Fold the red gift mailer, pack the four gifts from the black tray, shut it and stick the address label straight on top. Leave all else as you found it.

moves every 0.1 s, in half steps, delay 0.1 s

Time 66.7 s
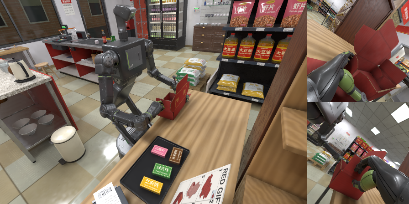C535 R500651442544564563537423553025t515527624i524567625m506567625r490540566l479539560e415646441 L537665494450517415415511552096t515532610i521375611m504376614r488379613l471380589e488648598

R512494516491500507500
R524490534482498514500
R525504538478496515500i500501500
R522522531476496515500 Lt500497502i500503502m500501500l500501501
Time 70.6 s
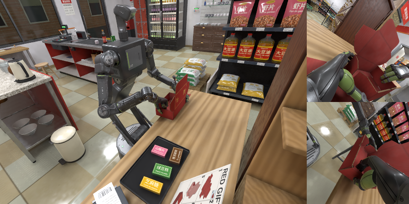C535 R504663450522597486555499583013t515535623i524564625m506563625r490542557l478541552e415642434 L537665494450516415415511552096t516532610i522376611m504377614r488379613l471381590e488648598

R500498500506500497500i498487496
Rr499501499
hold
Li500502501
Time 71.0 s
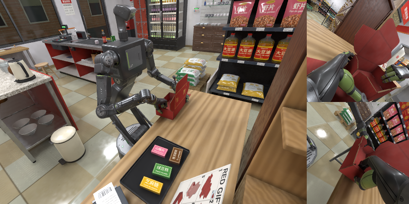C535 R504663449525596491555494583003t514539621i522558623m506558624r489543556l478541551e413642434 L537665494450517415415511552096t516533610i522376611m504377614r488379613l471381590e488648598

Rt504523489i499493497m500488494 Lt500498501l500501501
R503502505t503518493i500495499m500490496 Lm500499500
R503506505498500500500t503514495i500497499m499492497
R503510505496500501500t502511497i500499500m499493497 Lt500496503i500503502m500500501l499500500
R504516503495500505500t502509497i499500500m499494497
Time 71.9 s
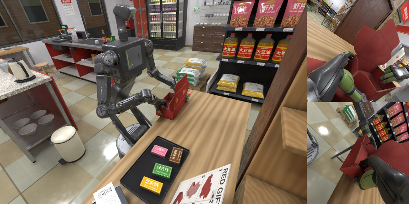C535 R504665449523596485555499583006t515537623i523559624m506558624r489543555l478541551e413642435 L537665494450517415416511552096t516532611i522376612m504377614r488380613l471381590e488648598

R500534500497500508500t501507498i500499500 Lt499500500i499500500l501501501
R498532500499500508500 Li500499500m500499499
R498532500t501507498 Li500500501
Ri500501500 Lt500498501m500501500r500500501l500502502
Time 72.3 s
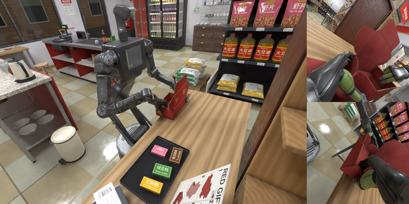C535 R505666449523596482555502583006t515537623i523558624m506557624r489543553l478541551e414642435 L537665494450517415416512552096t516532611i521375611m504377614r488380613l472382591e488648598

Lm500501501
Rt501507498 Lt500499501
L502502498500500500500
Rm500499500 Lt499499501
hold
L503500496t499500500
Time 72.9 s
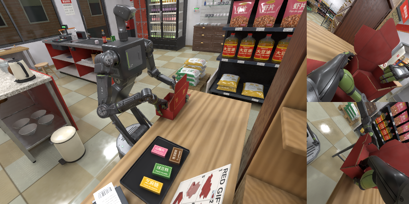C535 R505666450522596482555503583007t515535623i523559624m506557623r489543553l478541551e414642435 L537665494450518415416513553096t516532612i521375612m504377615r488380614l472384593e489648598

hold
L502500498500500500500
R496530497
hold
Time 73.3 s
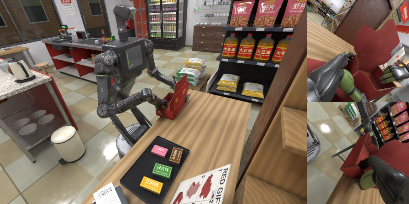C535 R505666450522596482555503583007t515535623i523559624m506557624r489543553l478541551e414642435 L537665494450518415416513552096t515532611i521375612m504377615r488380614l472384593e488648598

hold
R496522497
R496516497 L503500496
R496512497t501509498i500499500m500498499 L503496494499504506500t500501499i500499499m500499499r500499499l500499499
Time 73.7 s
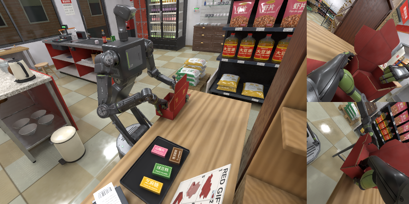C535 R505666450522596482555503583007t515536623i523559624m506557624r489543554l478541551e414642434 L537665494450518415416513552096t515532611i521375612m504377615r488380614l472384593e488648598

L505492493497510510500t500503496i500496497m500496497r500496497l499497497
R498512498m500497499 L505492493497522508500t501504496i500494495m500494495r500494495l499495495
Ri500499500m500496499 L501494494501532504500t500504496m500494495r500490491l498493492
L494496499502528502500t500502498i500498498m500496496l498494493
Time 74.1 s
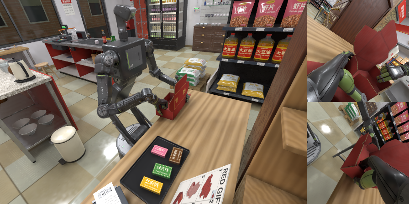C535 R504666449521596482555503583006t514537624i523558624m506558624r489543554l477541551e414642434 L537663493439514422422509562096t515535608i521371608m504373611r488376610l471380589e493648597

R498512498501498504500t502509497i500498500 L487498506502520502500l499496495
R496512497501494504500 L476500515502512500500
R496512497502488502500 L473498518
R496512499502484502500 L489498521i500502501
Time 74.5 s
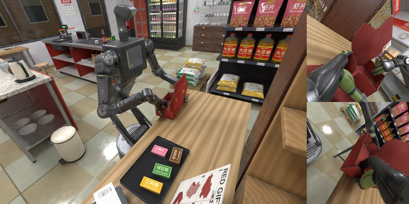C535 R504666449522596483552503585006t515536624i523557624m507557624r489543554l477541551e414642434 L534663496430514430431507572096t515537606i521368606m504370608r488369604l469375583e499646597

R498510500501484504500 L516498527
R498512498501486504500 L551496541i500502501
R498512498500490502500 L571492556500500498500
L559488567502498488500
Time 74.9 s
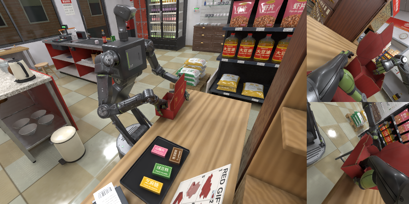C535 R504666449523596486543503590005t515537623i523558624m507557624r489543554l478541551e416641432 L540662504430514430431507572096t515537606i521371607m504370608r488369604l469375583e500645600

L541488570503494478500e506474543
L529492571506492471500i500499500
L523494568507490465500
L509494566507490465500
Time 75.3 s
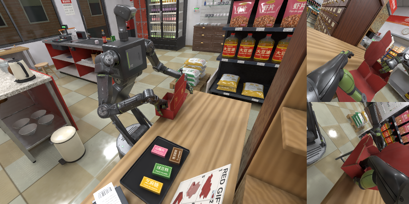C535 R504666449523596486542503591005t515537623i523558624m507557624r489543554l478541551e416640431 L549660520437529428430518569096t515537606i521370607m504370608r488369604l469375583e502639609

L495494566507490467500
L484494558506492469500
L480496544506494475500
L487498522502496486500
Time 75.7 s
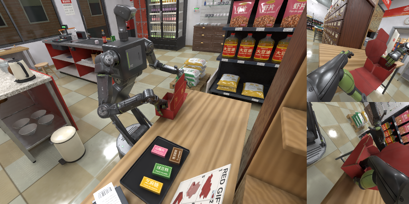C535 R504666449523596486542503591005t515537623i523558624m507557624r489543554l478541551e416640431 L548660533452547426432532566096t515537606i521370607m504370608r488369604l469375583e493635618

L495498505501500496500
hold
hold
L500500498500500500500
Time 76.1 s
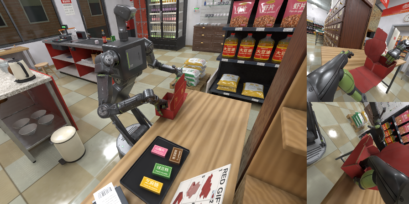C535 R504666449523596486542503591005t515537623i523558624m507557624r489543554l478541551e416640431 L547660535454550426433534565096t515537606i521370607m504370608r488369604l469375583e489634620

hold
Lt500499500i500501501
L500498498t500495505i501507506m500503503r500509505l500501502
Lt501488511i502517513m501511510r499542511l501520516
Rt500508498 Lt500481514i502520514m502517513r501580489l506561519
Lt500482511i502517511m502519513r502576465l509581490
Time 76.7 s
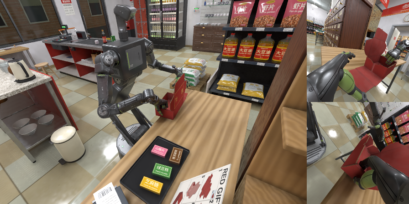C535 R504666449523596486542503591005t515537623i523558624m507557624r489543554l478541551e416640431 L547660535454550426433535565096t516529614i523380616m504376614r487396614l470387595e489634620

Lt501487507m501514509r501545456l507562461
Lt501493503i500505502m501508504r501513473l504527461
Lt500497501l501504480
Lt499499500m500501500l500500494
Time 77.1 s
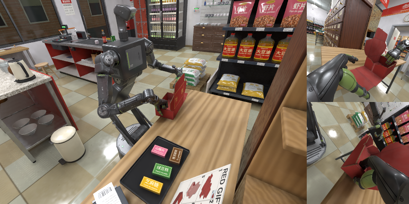C535 R504666449523596486542503591005t515537624i523558624m507557624r489543554l478541551e416640431 L547660535454550426433535565096t516512623i524394624m506393625r489459571l478462565e489634620

Lr500500498l500499497
Ll501500498
Lr500500498l501500499
Lr500500498
Lr500500498
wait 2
Lr500500499
hold
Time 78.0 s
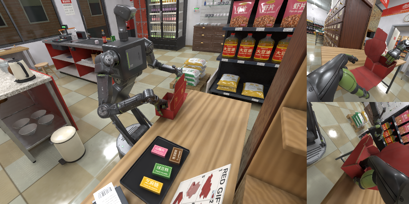C535 R504666449523596486542503591005t515537624i523558624m507557624r489543554l478541551e416640431 L547660535454550426433535565096t515512623i524394624m506394625r490460567l479461560e489634620

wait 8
R498496500t499506498i500499500m499497499 L497498508497498490500t500487501i500510501m500508500
R498482500t500502500m500499500 L494498517495496481500t500483501i500517501m500512500
R498478500t500498500i500501500m500501500r500500499 L489498521493498477500t499484501i500515501m500512500
R498480500t500496500i500503500m501503500r500500499 L489496523493498477500t499486500i500513500m500512500
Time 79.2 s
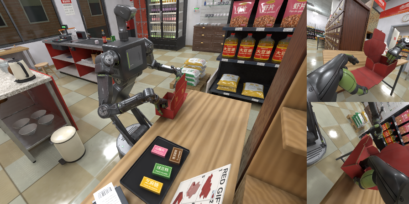C535 R504664449522596486542504591007t515536624i523559625m506557625r489543555l478541551e417640431 L547660538460552424435542563079t516498624i524407625m506403625r490460567l479461560e486635620

R498466500500504500500t500494500i500506500m500506500r500500499 L491496523493496477500t500486500i500513500m500512500
R500446502500506502500t500492500i500508500m500508500r500497503l501498503 L491496523493498477500t500487500i500512500m500512500
R509436509500508502500i500505500r500498505l501498506 L491498523493498477500t500489500i500512500m500512500
R522438519500510502500m500504500r501497506l501499504 L491500523493498477500t500491500i500512500m500512500
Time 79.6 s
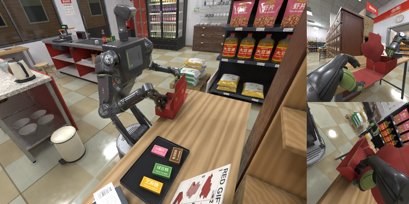C535 R504655450521597485544504589021t515529624i523565625m507564625r490541556l478540552e419638429 L545659543471554421443557560048t515483624i524423625m506417625r490460567l479461560e479636618

R537462537500512502500i500501501r500499507l501500502e561504515 L491502521493498477500t500492500i500505500m500512500e477504493
R550490549500512502500l501500502e562512531 L491504521493498477500t500498500i500505500m500507500
R548520547500510502500 L491508519493498477500t500498500i500502500m500505500
R537542537498510500500r500500502 L494512517493496477500t500498499m500501499l500500499
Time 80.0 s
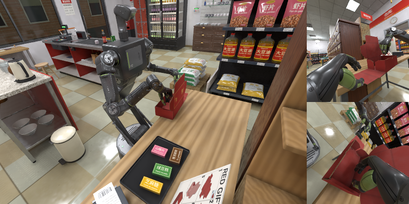C535 R513649458518597483552505585025t515527624i523567626m507567625r490540564l479539557e432638431 L543660548482554418454569555030t515475624i524431625m506430625r490460567l479461560e473638616

R519562521498512500500r500500502l500500502 L492516511495496477500t501486497i499507498m500506498r500500497l500500498
R505572505500510500500 L493520507495498477500t500496499i500502499m500502499r500500499l500500499
R500570498500508500500l500500502 L495524503493498477500t501490498i499506499m500506499r500500498l500499498
R500562498500508500500 L498524502493498477500t500507502i501496502m500498502r500500501l500500501
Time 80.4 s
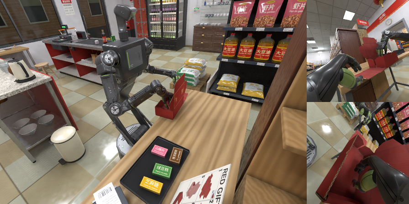C535 R517663462516597481558507581025t515527624i523567626m507567625r490540566l478539559e432642437 L543664550494552415466579551017t515468623i523436624m506434624r490460565l479461559e469641611

R500544500503504505500 L498524502493498477500
R500526498507502509500 L498524500493498477500i501496501m500497501
R501518492514502518500 L498526498495498479500
R501518490516502527500i501504501 L500526498495498479500
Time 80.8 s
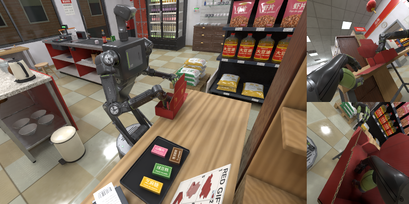C535 R518670463511598484561506579023t515527624i523564624m507567625r490540566l478539560e430644439 L542670551505547412480587546026t515473624i524433626m506433625r490460566l478461559e470644605

R499516492511500520500 L500526498493498477500
Ri502506502 L501522496495498479500
L499512496498498488500
R493514495497500504500i502507502
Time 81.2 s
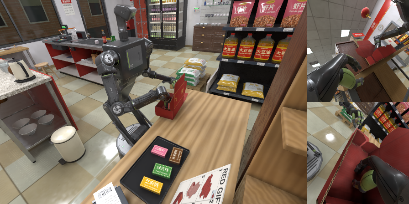C535 R518670463502600492561505579024t515527624i523564624m507567625r490540566l478539560e435643439 L543675551513542410493591542026t515474624i524433626m506433625r490460566l478461559e472647600

Ri502508502 L500498500
hold
Ri502508503 L500498498500500500500
Ri502509503
L495512493
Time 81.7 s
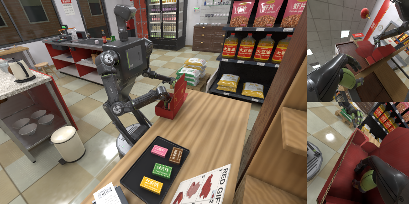C535 R518670462501600492561505579024t515527624i524565624m507567625r490540566l478539560e435642439 L543675551514542410494591542026t515474624i524433626m506433625r490460566l478461559e472647600

R494516497499500506500i502510502 L489536488
L487550478
R494518497499498508500i501511502 L489546466
R494516497501498508500l501500500 L492530453e505510480
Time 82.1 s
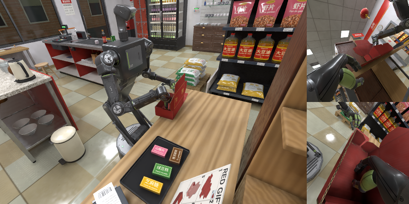C535 R518670462500600493561506579024t515527624i524565625m507567625r490540566l478539560e436642439 L541682549514542410494591541026t515474624i524433626m506433625r490460566l478461559e473649597

R494516497501500508500i502512502 L498508443
L503482452504504501500e496500497
Ri502512502 L504454472508510501500e495490522
Ri502512502 L508440485510516499500e509488534
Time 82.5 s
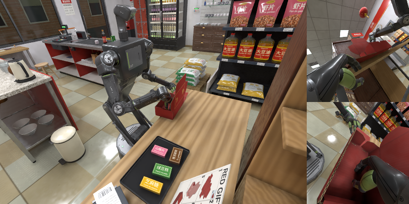C535 R518670462497600494561506579024t515527624i523566625m507567625r490540566l479539559e437642439 L540685538512543410494590542026t515474624i524433626m506433625r490460566l478461559e473650594

L514438484512526500500
Ri502513503 L519438476512532500500
R496516499 L518440470512534500500
L513444463512534500500
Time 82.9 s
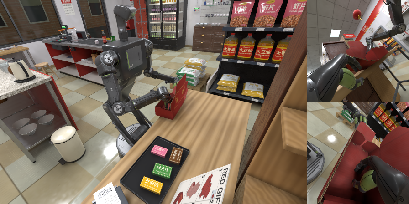C535 R518670462497600494561506579025t515527624i523566625m507567625r490540566l479539559e437642439 L542672534496550414503586550026t515474624i524433626m506433625r490460566l478461559e480647601

Ri502514502 L510446459510532497500
L500450456511530495500m501499501
Ri503515502 L491454452511526495500
L483458451510518497500
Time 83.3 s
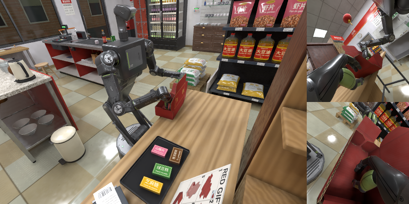C535 R518670462497600494561506579024t515527624i523566625m507567625r490540566l479539559e437642438 L544660526476558422517582555026t515474624i524433626m506433625r490460566l478461559e495645601

L477464450510508497500
Ri502516502 L473472450506502497500
R494516499498500502500 L469480447
R492516499494500497500 L469484445505500497500m499499500e501504490
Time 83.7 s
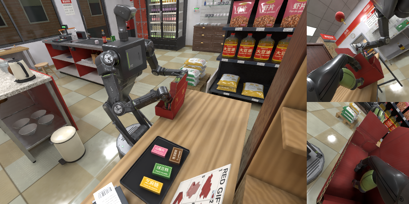C535 R518670462497600494561506579024t515527624i524566625m507567625r490540566l479539559e437642438 L539653515471564429524577559026t515474624i524433626m507433626r490460566l478461559e499645600

R492516501491500491500i502516502 L473486448513502494500
R492516503489498488500i502516502 L476494452519506491500
R494518501489498488500 L480508457524508489500
R494518501493500493500 L487524466526506487500i500497500m500501499
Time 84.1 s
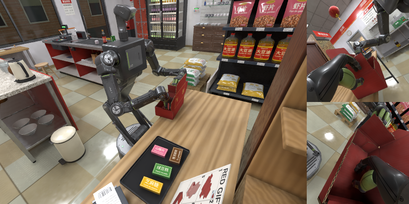C535 R518670462505599490561505579025t515527624i524567625m507567625r490540566l479539559e434643439 L533651504473571435529570565026t515474624i524435625m506432626r490460566l478461559e502645597

L491532479526502485500
Ri502517502 L495532489527498482500i500496501
L495530493529496478500
Ri502517503 L495526493530496472500i500500501m500500501
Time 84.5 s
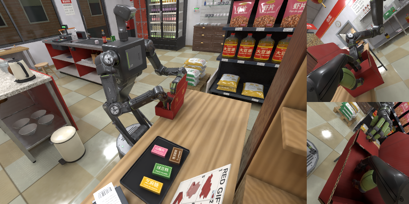C535 R518670462509599488561504579025t515527624i524567625m507567625r490540566l479539559e431643439 L531657500480585452537552577027t515474624i524432625m506432625r490460566l478461559e508644596

L497520494533496468500i500501500
L497516494535496467500i500502500m500502501
L497516495537496465500i500503499
L499516496537498463500i500503499m501502500e528500461
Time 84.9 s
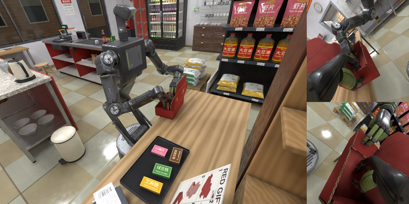C535 R517670462509599489561504579025t515527624i523567626m507567625r490540566l479539559e431643439 L530661499502597474544522587028t515474624i524431626m506431626r490460566l478461559e514641595

L499514494537498463500i500503499m501502499e523504449
Ri503517501e497506510 L501510496528496470500
L502504498514498484500
L504502501505500495500i500502500
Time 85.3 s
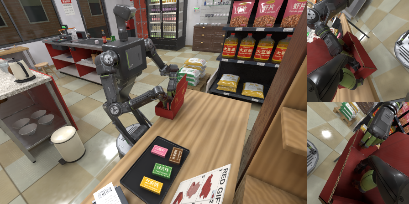C535 R517670462509599489561503579025t515527624i524567626m507567625r490540566l479539559e431644439 L530664499528596500543488589026t515474624i524433625m507433625r490460566l478461559e519642586

Lm499500500
Li499502500
hold
hold
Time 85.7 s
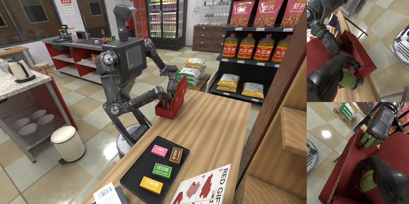C535 R518670462509599489561503579025t515527624i524568625m507567625r490540566l479539559e431644439 L531664499530595502543485589026t515474625i524433625m506433625r490460566l478461559e520642585

L506500503t500495500i500501500m500505500
L509498505498502502500
L511498508496502501500t500495500i500501500m500499500
Ri502514502 L509500507496500501500t500495500m500499499
L507498505494500503500t500495500
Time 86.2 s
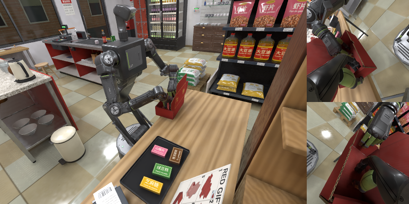C535 R518670462509599489561503579027t515527624i524570625m507567625r490540566l479539559e431644440 L532664499529596500544486589022t515470625i524432626m506434626r490460566l478461559e520641587

Ri502511502 L504498503493500505500t500495500
L502498502494500503500t500498499i500504499m500503499
Ri502510502 L502498500494500503500t500494497i499507498m500505498r500500498l501499498
L502498500494500503500t500490496i499509498m500507498r500500497
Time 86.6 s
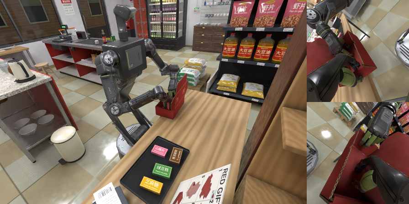C535 R518670462509599489561503579027t515527624i524570626m507567625r490540566l479539559e431644440 L532663500527596496544492589020t516467625i524431626m506432625r490460566l478461559e519641590

Ri502510502 L502498500494500503500l501499497
Ri502509502 Lr500500497
Lr500500497l501500498
Ri502509502 Ll500500498
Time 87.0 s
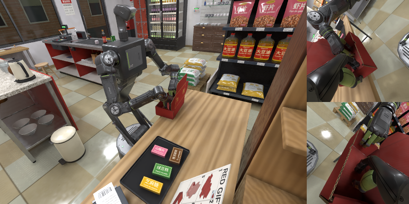C535 R518670462509599489561503579026t515527624i524569626m507567625r490540566l479539559e431644440 L533664500525596492544496590017t516466624i524434626m507434625r490460563l479460556e518641591

Ri502509502 Lr500500497l500500498
Ri502508502 Lt501487496i499508498m499506498l500500498
L500496500t502476491i498513496m499511496r500499498l500499498
Lt504467484i497518493m499516493r500499498
Ri502508501 L500496500494500503500r500499498l500499498
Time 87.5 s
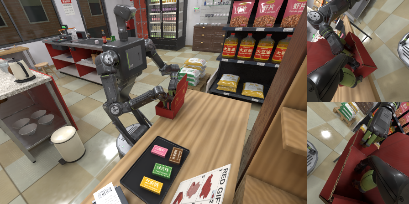C535 R518670462509599489561503579026t515527624i524568626m507567625r490540566l479539559e431644440 L533663500525596492544496590016t516465624i524434625m506435625r490459559l478460553e518641591

L500498500489500507500t504467484i498519494m499517493r500499498
Ri502508501 L500496500487502506500i498517494m499515493l500499499
L498496498489500507500i498513495r500499499
L497494495494500503500t503471485i498510496m500511495r500499499
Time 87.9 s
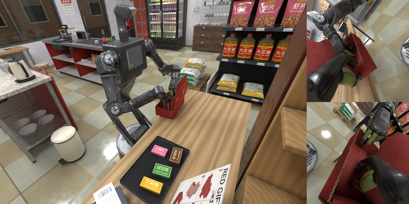C535 R518670462509599489561503579025t515527624i524567626m507567625r490540566l479539559e432644440 L533664501521596485545504589004t516460623i523442623m506441623r490458557l478458551e516640595

L497494494496500501500
L497494494
hold
Ri502509501 Lt503474487i499509497m499510495
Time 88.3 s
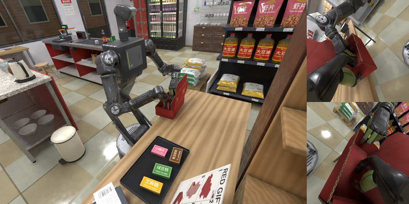C535 R518670462509599489561503579025t515527624i524567626m507567625r490540566l479539559e432644440 L533664501520596483544507589004t515460622i523442624m506441624r490457556l478458551e515640596

L497498494500500498500t502480491i500506498m499507496
L497502494502500498500t501484494i500504499m500505498
L497510494504500499500t501487495i500503499m500504498
L499516496506500497500t500489496i499502500m500503499
L499522496506500497500t500490497i500501500m500502499
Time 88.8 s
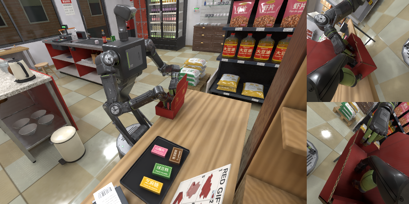C535 R518670462509599489561503579026t515527624i524568625m507567625r490540566l479539559e431644440 L533664501522596484544505590005t515460623i523441624m506440624r490457556l478458551e516640596

Ri502507502 L499528496508500499500t501492497
L498532498508500499500i500502499
L500536500510500499500t502492497
L500536500m500501500
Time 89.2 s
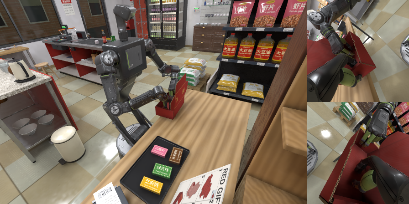C535 R518670462510599488562503579026t515527624i524568625m507567625r490540566l479539559e431644440 L533666501525596487544501590006t514462623i524441624m506440623r490457554l478458551e516640595

L500538502508500503500t502492498i499501500
Ri502506501
Ri502505501
hold
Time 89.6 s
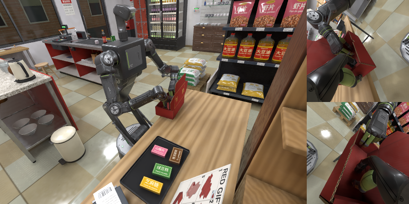C535 R518670462510599488562503579026t515527624i524569625m507567625r490540566l479539559e431644440 L533666500527595488544499590007t515462623i523442624m506441623r490457553l478458551e516641594

hold
R490496503492500501500i502504502 L500526502
R481468505486504496500 L500518502
R481432507491508495500i501501501 L500508500
R479406505498510498500i499496499 L500500498506500503500
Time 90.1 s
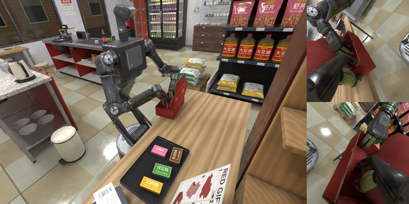C535 R516667463511598484563506578028t515527624i525573627m507567625r490540566l479539559e430644439 L533666501526596489544498590006t515462623i523441624m506441623r490457553l478458551e516641594

R476396499502510500500i498495498 L498494498i500502499
R467402487504512501500e525482481 L498492498i500503499m499503499
R455424459506512501500e497484475 Lt500493498i500504499
R447448432506512503500e467480461 L498496498
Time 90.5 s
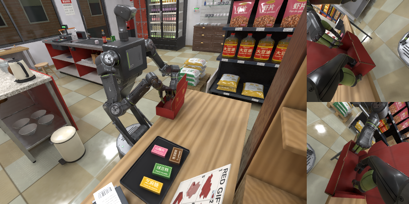C535 R511646462511598483569505572026t515527624i524568625m507567625r490540566l479539559e434641435 L534665500525596491544496590006t516461623i523440624m506439624r490457556l478458551e518641592

R441466415504512503500e438466441 L500496488500502500500
R442478409504510501500e423464443 L506498473500504500500
R448488406504510501500 L515498454500508500500
R455496403504512501500 L518496442500508500500
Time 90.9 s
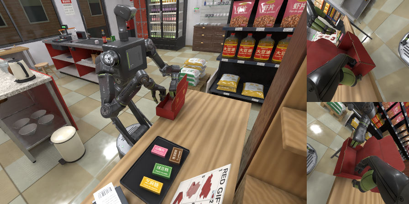C535 R499637445509599486575503566025t515527624i523568625m507567625r490540566l479539559e422635425 L535665497525596491546497589006t515461623i523440625m506440624r490457556l478458551e519641589

R459502401504512503500 L521496438500508500500e518502430
R461506402504512503500 L520498442500508500500
R463510402504512501500e457486492 L511498465
R465510404504512501500e466488495 L503498490
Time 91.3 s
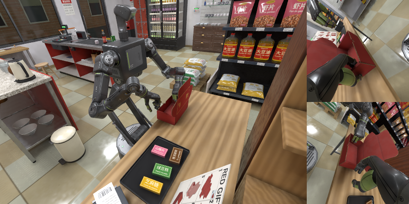C535 R490638423507599489581501559025t515527624i523568625m507567625r490540566l479539559e408630420 L539665484524597490551497586006t515461623i523440625m506440624r490457556l478458551e524641575

R467506415502510500500e477486493
R473504430500508500500
R485504460500506502500
R495500489
